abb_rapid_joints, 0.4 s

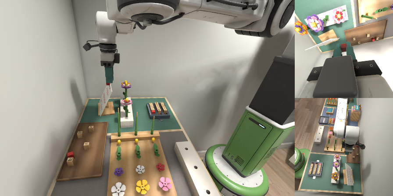R joints -12 92 103 115 93 78 -87, 728 -292 262, 0 0 -100, 28 96 0, 19. Torso joints 570. Base. Camera 798 305 508, -35 -79 -49, -93 36 8
MoveAbsJ [-12.4,92.4,102.5,115.4,93.4,77.8,-87.1], vmax, fine, tool0;
g_MoveTo 18.8;
Set_torso [570.2];
Set_base [0.0,0.0,0.0];

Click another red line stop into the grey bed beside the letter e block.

MoveAbsJ [-5.5,94.5,100.0,126.7,92.2,79.2,-81.2], vmax, fine, tool0;
g_MoveTo 9.8;
